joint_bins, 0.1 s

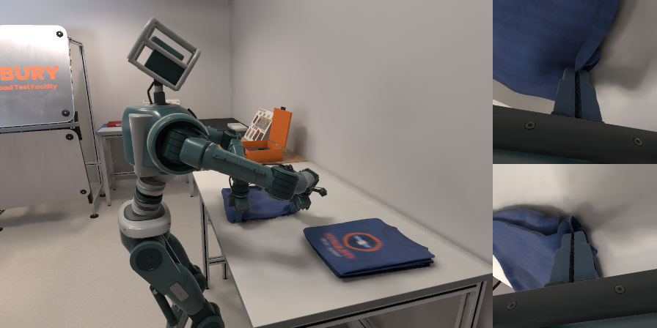R joints 69 34 -89 78 -78 52 39, 526 -77 30, 5 56 -82, -9 -82 -57, 2. L joints 74 -6 -106 95 -105 95 100, 291 -49 19, 3 30 -95, -9 -95 -30, 3. Torso joints 421. Base. Camera -105 -1127 581, 36 89 -28, 93 -37 -1

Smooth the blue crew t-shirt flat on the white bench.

128 128 128 128 128 128 128 0 128 128 128 128 128 128 127 0 128 128 128 128
